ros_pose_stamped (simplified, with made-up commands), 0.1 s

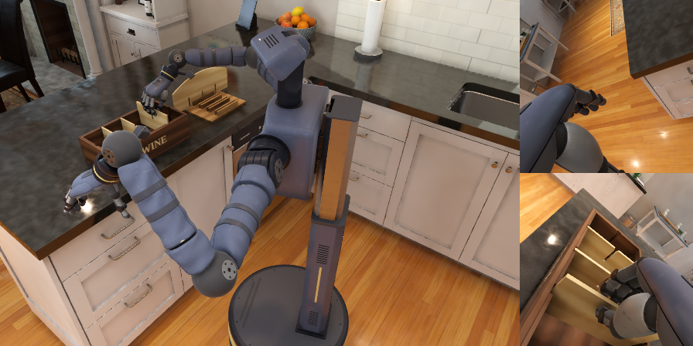R 619 -204 1049, 12 13 -98, 41 89 17, 1, tips 16 44 123, 23 59 123, 4 60 127, -12 65 122, -28 67 109. L 369 487 1218, 0 0 -100, -100 0 0, 96, tips 15 12 123, 21 -106 124, 4 -106 125, -13 -107 122, -28 -104 102. Base. Camera -163 1043 1860, 22 -76 -62, -96 -28 1
right_pose: {position: {x: 0.6193, y: -0.2040, z: 1.0487}, orientation: {x: 0.217, y: 0.972, z: 0.078, w: 0.042}}
right_gripper: {position: 0.0007}
right_thumb: {thumb_x: 0.0156, thumb_y: 0.0437, thumb_z: 0.1225}
right_index: {index_x: 0.0226, index_y: 0.0589, index_z: 0.1229}
right_middle: {middle_x: 0.0038, middle_y: 0.0601, middle_z: 0.1267}
right_ring: {ring_x: -0.0124, ring_y: 0.0654, ring_z: 0.1218}
right_little: {little_x: -0.0277, little_y: 0.0674, little_z: 0.1092}
left_pose: {position: {x: 0.3688, y: 0.4873, z: 1.2180}, orientation: {x: 0.707, y: -0.707, z: 0.000, w: 0.000}}
left_gripper: {position: 0.0960}
left_thumb: {thumb_x: 0.0150, thumb_y: 0.0120, thumb_z: 0.1231}
left_index: {index_x: 0.0211, index_y: -0.1056, index_z: 0.1242}
left_middle: {middle_x: 0.0040, middle_y: -0.1062, middle_z: 0.1253}
left_ring: {ring_x: -0.0126, ring_y: -0.1069, ring_z: 0.1215}
left_little: {little_x: -0.0282, little_y: -0.1044, little_z: 0.1022}
base: {forward: 0.0000, left: 0.0000, turn_left: 0.000}

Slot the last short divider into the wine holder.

right_pose: {position: {x: 0.6194, y: -0.2039, z: 1.0273}, orientation: {x: 0.217, y: 0.972, z: 0.078, w: 0.042}}
right_gripper: {position: 0.0000}
right_thumb: {thumb_x: 0.0176, thumb_y: 0.0643, thumb_z: 0.1122}
right_index: {index_x: 0.0213, index_y: 0.0487, index_z: 0.1189}
right_middle: {middle_x: 0.0042, middle_y: 0.0517, middle_z: 0.1232}
right_ring: {ring_x: -0.0125, ring_y: 0.0650, ring_z: 0.1218}
right_little: {little_x: -0.0276, little_y: 0.0672, little_z: 0.1092}
left_pose: {position: {x: 0.3686, y: 0.4875, z: 1.2180}, orientation: {x: 0.707, y: -0.707, z: 0.000, w: 0.000}}
